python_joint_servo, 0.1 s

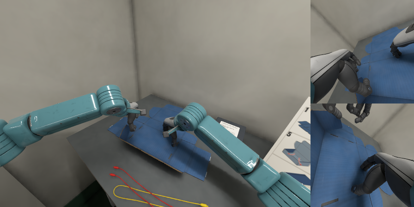R joints 73 9 -53 85 33 -80 30, 627 1 817, 1 1 -100, 90 43 1, 62, tips 15 8 124, 21 85 125, 4 85 125. L joints 92 39 -72 106 46 -81 71, 624 152 887, 9 -10 -99, -99 -10 -8, 32, tips 16 -15 108, 16 -79 109, 6 -43 74. Torso joints 169. Base. Head 8 31. Camera 218 12 1244, 85 11 -52, 13 -99 0
right.servo_j([1.271, 0.165, -0.932, 1.486, 0.583, -1.401, 0.520])
right.gripper.move(0.062)
right.move_thumb(0.015, 0.008, 0.124)
right.move_index(0.021, 0.085, 0.125)
right.move_middle(0.004, 0.085, 0.125)
left.servo_j([1.604, 0.685, -1.259, 1.849, 0.801, -1.422, 1.243])
left.gripper.move(0.032)
left.move_thumb(0.016, -0.015, 0.108)
left.move_index(0.016, -0.079, 0.109)
left.move_middle(0.006, -0.043, 0.074)
torso.move(0.169)
base.move(0.000, 0.000, 0.000)
head.move(0.135, 0.547)

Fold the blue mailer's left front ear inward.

right.servo_j([1.240, 0.172, -0.948, 1.476, 0.566, -1.370, 0.521])
right.gripper.move(0.064)
right.move_thumb(0.017, 0.007, 0.124)
right.move_middle(0.004, 0.088, 0.126)
left.servo_j([1.614, 0.693, -1.252, 1.788, 0.823, -1.436, 1.217])
left.gripper.move(0.030)
left.move_thumb(0.016, -0.017, 0.107)
left.move_index(0.015, -0.079, 0.109)
left.move_middle(0.006, -0.044, 0.074)
torso.move(0.168)
